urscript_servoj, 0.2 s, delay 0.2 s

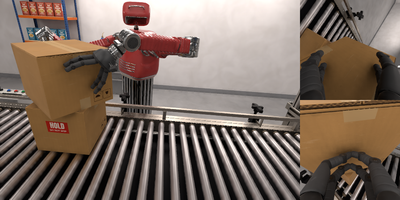R joints 74 10 -42 68 92 -73 51, 631 91 378, 9 87 -48, 99 -10 -1, 0, tips 18 -1 143, 18 8 145, -18 4 147, -18 -5 146. L joints -44 105 53 91 -70 45 6, 620 468 389, 74 -28 -61, 65 7 76, 126, tips 18 74 147, 18 -74 147, -18 -71 148, -18 73 147. Torso joints 505. Camera 840 1116 622, -60 -67 -44, -76 65 5
servoj([1.2968, 0.1716, -0.7385, 1.1859, 1.6131, -1.2706, 0.8969]) # right
rq_move(255) # right
set_thumb([0.018, -0.001, 0.143]) # right
set_index([0.018, 0.008, 0.145]) # right
set_middle([-0.018, 0.004, 0.147]) # right
set_ring([-0.018, -0.005, 0.146]) # right
servoj([-0.7627, 1.8285, 0.9281, 1.5899, -1.2285, 0.7791, 0.1006]) # left
rq_move(0) # left
set_thumb([0.018, 0.074, 0.147]) # left
set_index([0.018, -0.074, 0.147]) # left
set_middle([-0.018, -0.071, 0.148]) # left
set_ring([-0.018, 0.073, 0.147]) # left
set_torso([0.505])

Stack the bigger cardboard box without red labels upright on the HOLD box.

servoj([1.2466, 0.3218, -0.7112, 1.3677, 1.6730, -1.3135, 0.9399]) # right
rq_move(154) # right
set_thumb([0.018, -0.056, 0.152]) # right
set_index([0.018, 0.053, 0.152]) # right
set_middle([-0.018, 0.052, 0.153]) # right
set_ring([-0.018, -0.052, 0.153]) # right
servoj([-0.6647, 1.6954, 0.9386, 1.6227, -1.2491, 0.9090, 0.0266]) # left
set_middle([-0.018, -0.073, 0.146]) # left
